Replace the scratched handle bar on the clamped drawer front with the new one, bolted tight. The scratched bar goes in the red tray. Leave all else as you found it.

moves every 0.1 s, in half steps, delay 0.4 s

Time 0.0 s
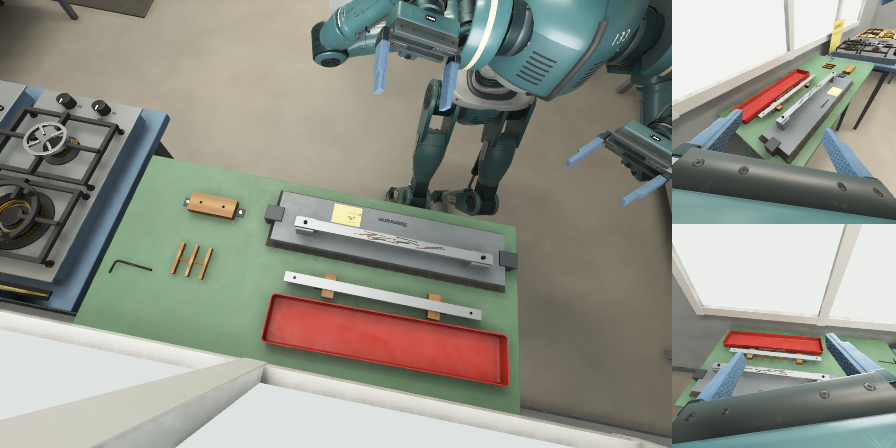C569 R540600341490536407403474500110e507639418 L638631324421536451460529587110e728669361

hold
R500494500 L500494500
R500482500e500482500 L500482500e500482500
R500466500e500466500 L500466500e501466502
R500452500e500454500 L500452500e499454498
R500448500e497446499 L500448500e498450492
R500452500e499452498 L500452500e499454494
R500460500e500460500 L500460500e500460500
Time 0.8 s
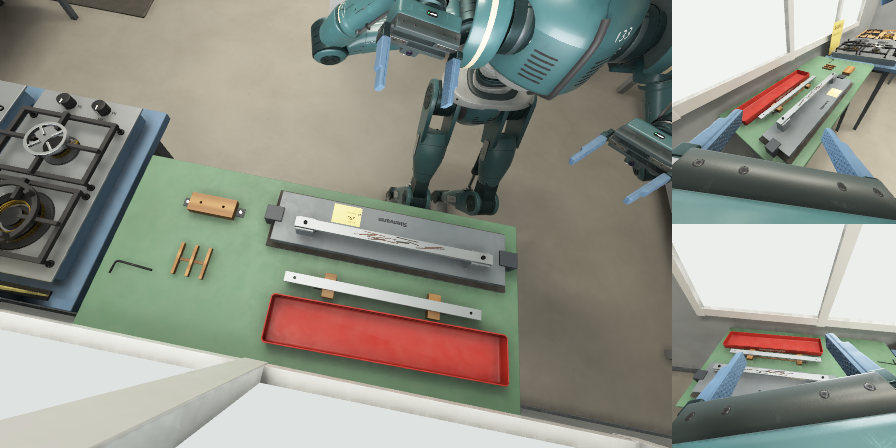C569 R540596341490536407403474500110e507635418 L638627324421536451460529587110e728665361

R500462500e501464502 L500462500e500462504
R500470500e504472503 L500470500e504466512
R500486500 L500486500e503482510
hold
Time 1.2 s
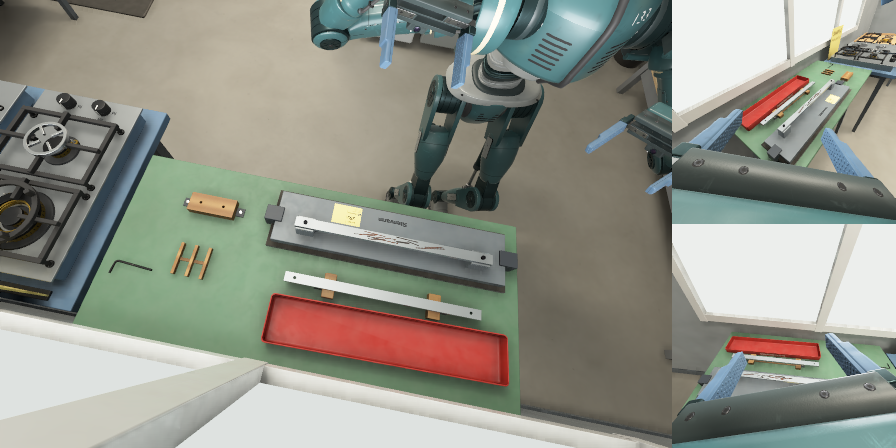C569 R540585341490536407403475500110e507624418 L638617324421536451460529587110e728655360

hold
R500498500
hold
hold
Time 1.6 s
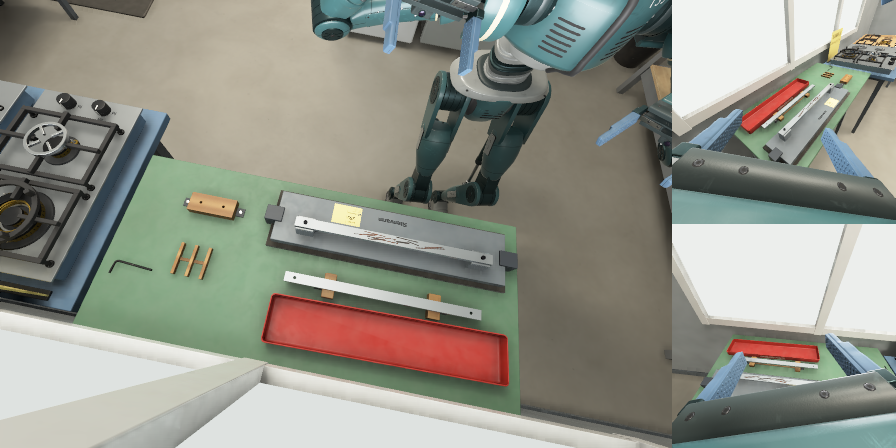C569 R540582341490536407403475500110e507621418 L638613324421537451460529587110e728651361

B501498499
B503494498
B506490497
B509485496
B512481494
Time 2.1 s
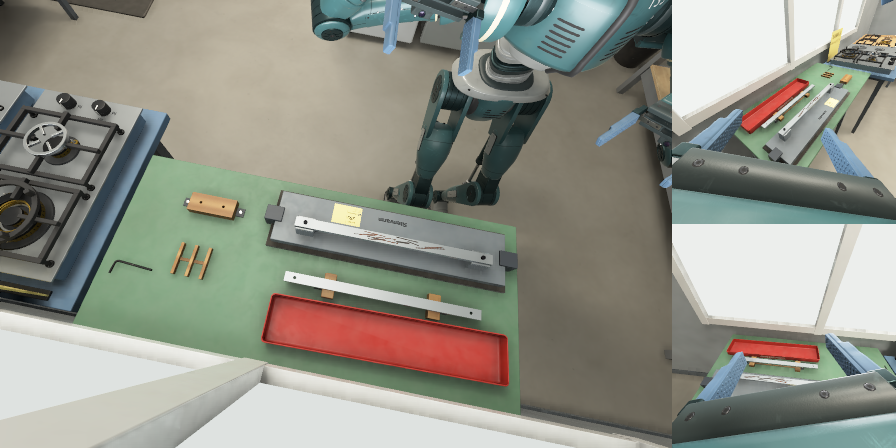C569 R540581341490536407403474500110e507620418 L638613324421536451460529587110e728651361

B514477493
B515474492
B517471492
B519468491
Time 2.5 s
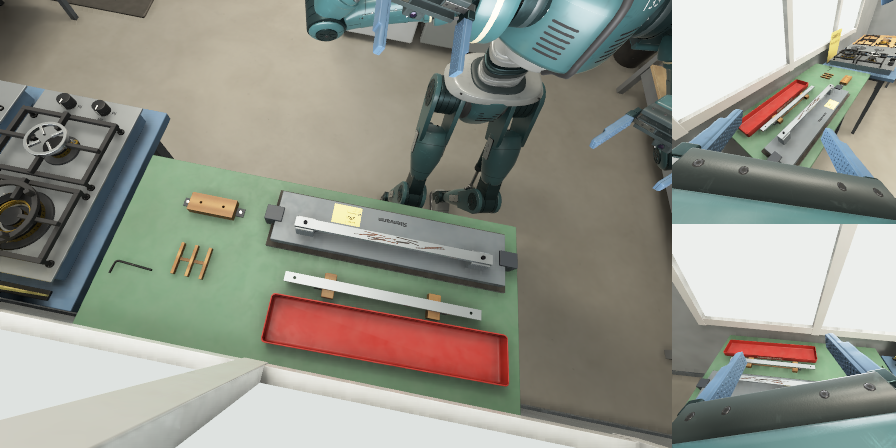C569 R535581340489536407403474501110e501620416 L632613321420536452461529587110e721651356

B520465490
B521464489
B522463488
B522462488
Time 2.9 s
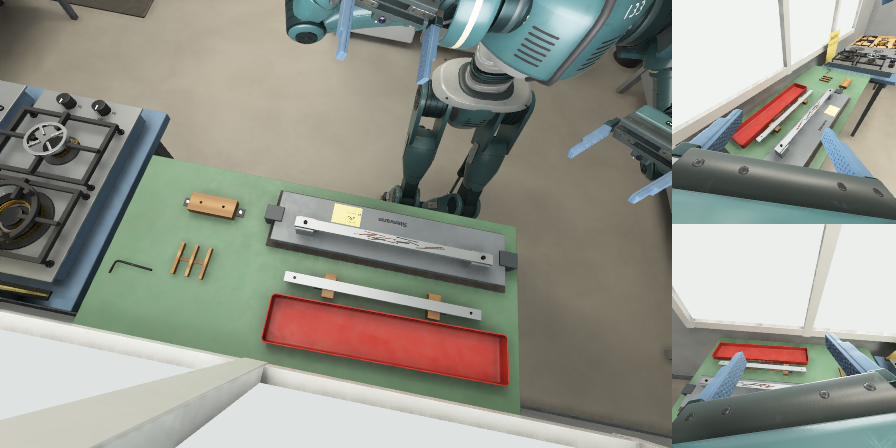C569 R520581336487536408403474504110e488620413 L617613315419536454463529588110e706651348

B522462488
B522462489
B522463489
B521465490
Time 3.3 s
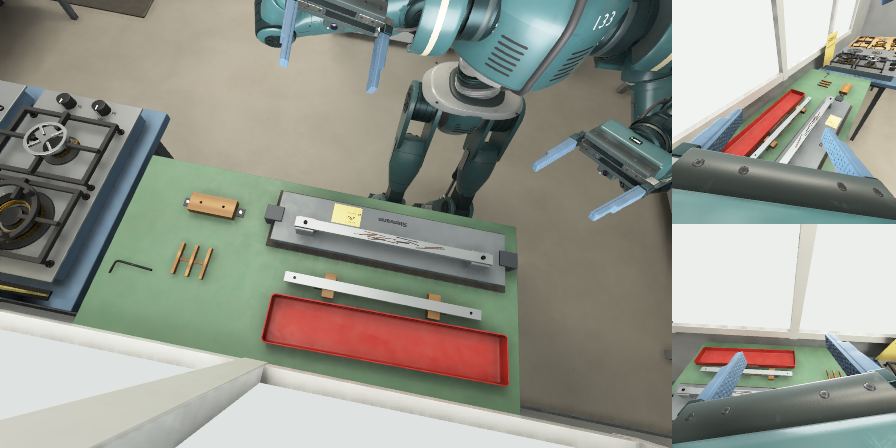C569 R501581331484536408404474507110e471620410 L597613307417536457466529589110e687651337

B519467490
B518469491
B517472491
B515475492
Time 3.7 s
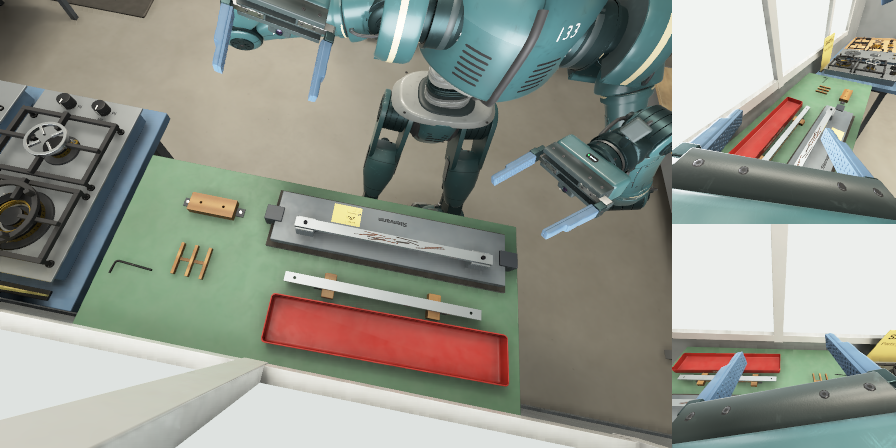C569 R481581327481536409404474510110e454620406 L576613300416536460469529591110e668651326

B512479494
B510483495
B507487496
B505492497
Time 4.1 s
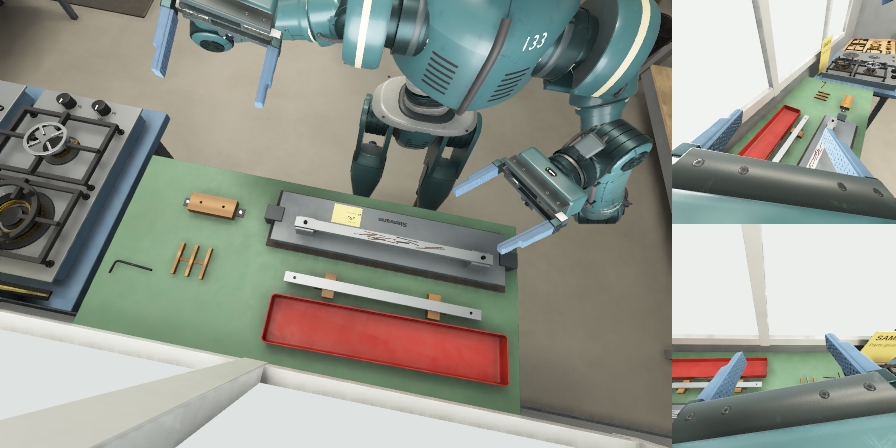C569 R465581324478536409404475513110e441620404 L559613294415537462472529591110e652651319

B502496499
hold
hold
hold
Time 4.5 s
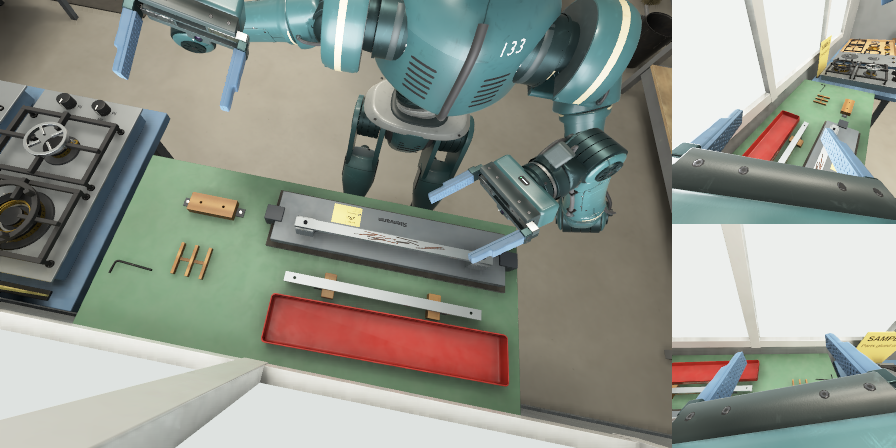C569 R457581323477536410404475514110e435620404 L551613292414537463473529592110e645651315

L500500500
hold
hold
hold
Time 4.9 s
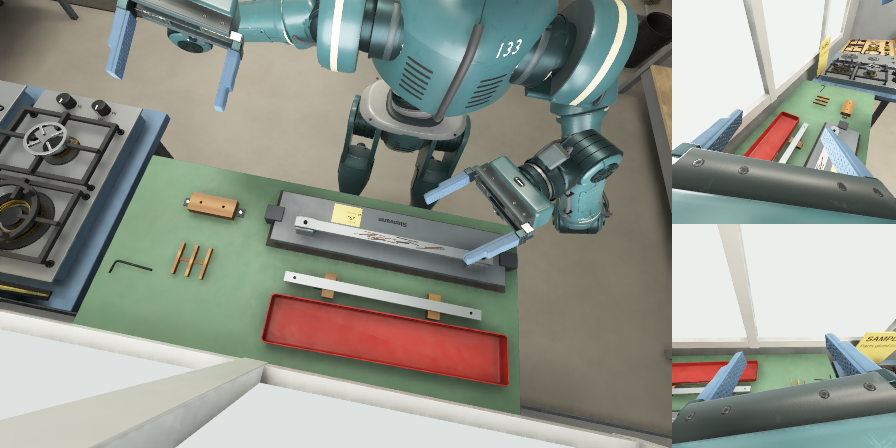C569 R456581323477536410404474514110e435620404 L550613292414536463473529592110e645651315

E502500
E504500
hold
hold
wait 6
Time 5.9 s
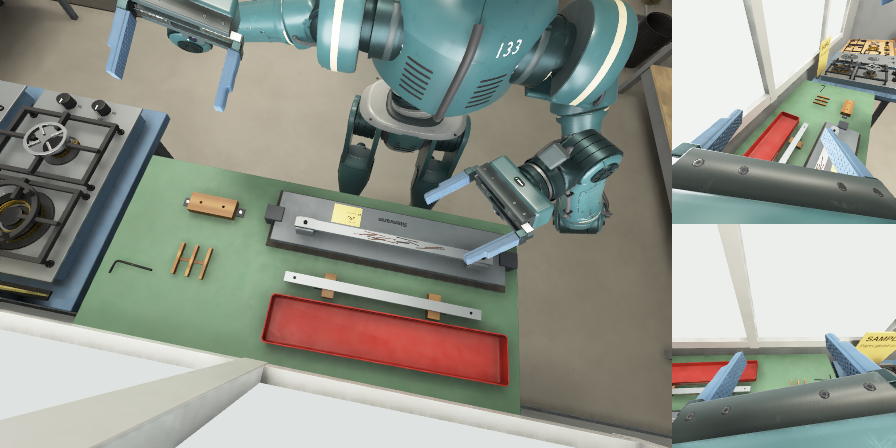C569 R456581323477536410404474514110e435620404 L550613292414536463473529592110e645651315

R500502500
R500506497501500494500
R503512493503502490500
R503518490504502485500e500504493
R504522488505502482500e501506487
R507528485506504477500e499510488
R510534483508504473500e500510486
R512538482508506470500e501508487
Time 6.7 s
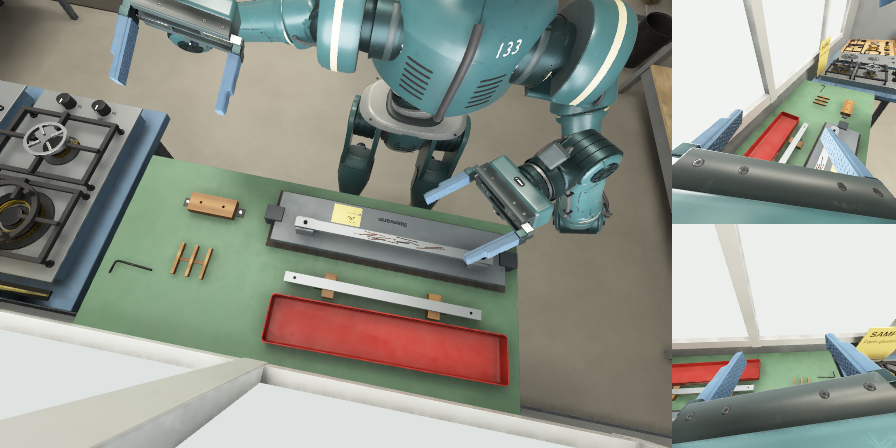C569 R457584322478539411403481515110e435621403 L550613292414536463473529592110e645651315

R514544478511508468500e498510487
R518550477513508464500e501508480
R521552478515508462500e501510477
R524554478517510461500e501510477
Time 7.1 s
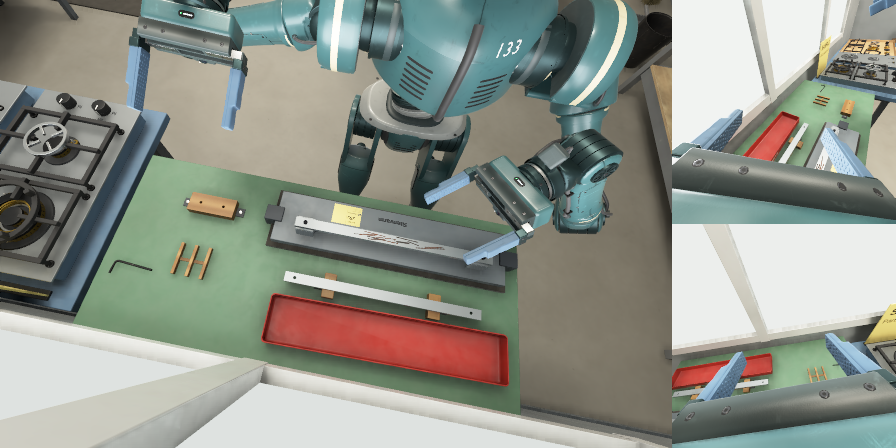C569 R458591318484548414402499518110e435623400 L550613292414536463473529592110e645651315

R529558479520514462500e500508476
R533560481521516461500e502508472
R536562482524516461500e503508469
R537564484525516463500e504508468
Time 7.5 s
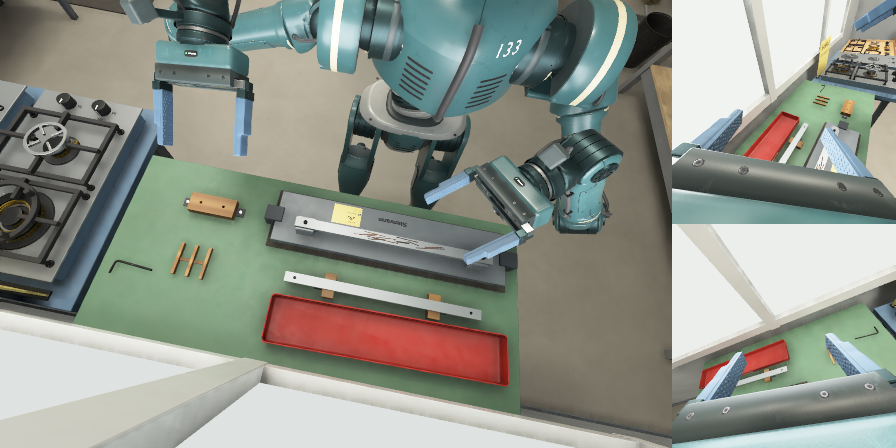C569 R463602313494560420406524525110e435625396 L550613292414536463473529592110e645651315

R540564487527520466500e503506469
R543564492529522468500e503502469
R544562493531522471500e501502467
R542560497532522475500e502500464
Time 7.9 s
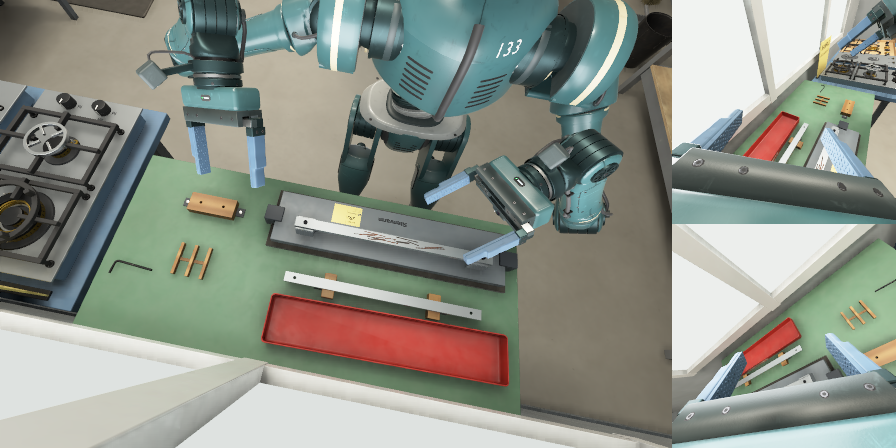C569 R471615309504574432420543542110e435627390 L550613292414536463473529592110e645651315

R542558500531524478500e503498466
R539558504532526483500e503496466
R536556509530526486500e504496470
R532554511530526491500e504496470
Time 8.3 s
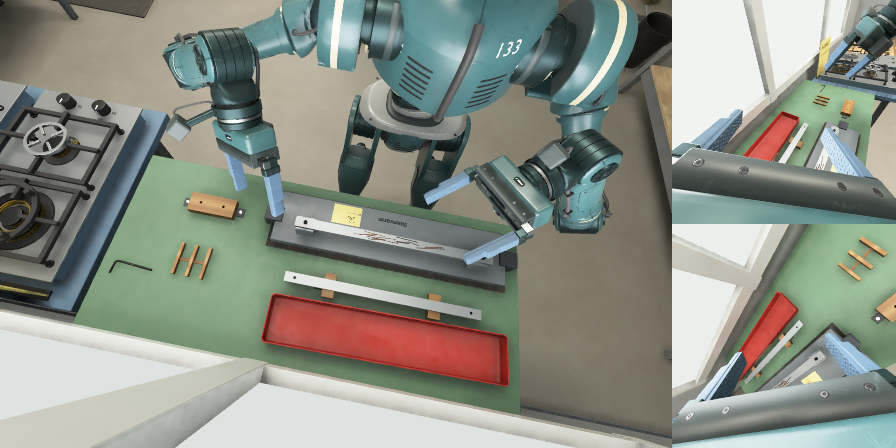C569 R480629308511585449439546564110e436627382 L550613292414536463473529592110e645651315

R529550514530524494500e504494470
R525546514527524496500e503492473
R520542515524524500500e503492476
R516538516523522501500e504490478
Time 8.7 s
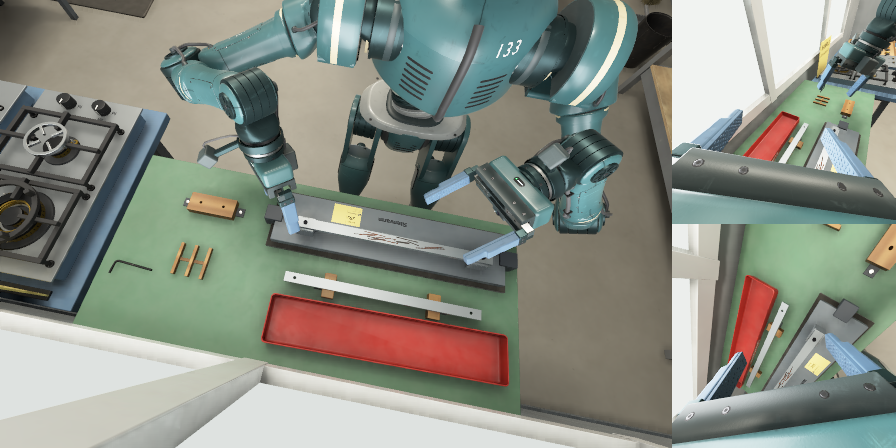C569 R488641309512594468458534584110e436626375 L550613292414536463473529592110e645651315

R512534516520522503500e503490480
R510532518518520505500e503490480
R506526515516518506500e501494484
R505522514513514505500e502494486
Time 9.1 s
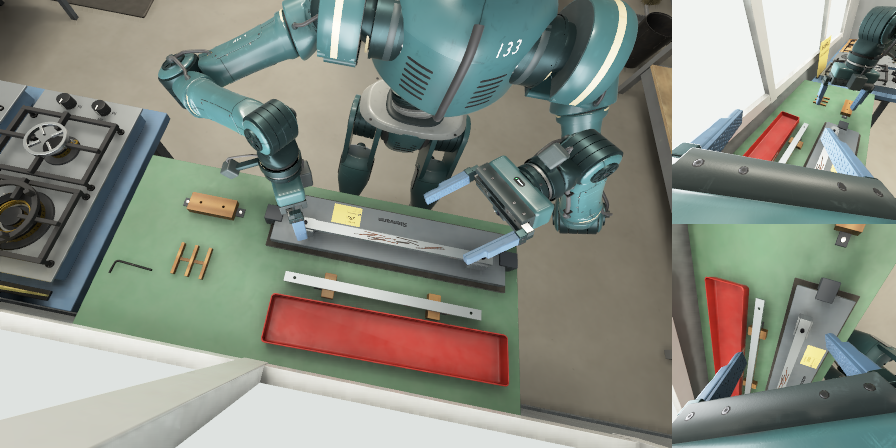C569 R492650312509598484474518595110e437624370 L550613292414536463473529592110e645651315

R504518512509512506500e502492489
R501514509509510506500e500494490
R500510507505508504500e503498493
R500506503504504502500e499500498
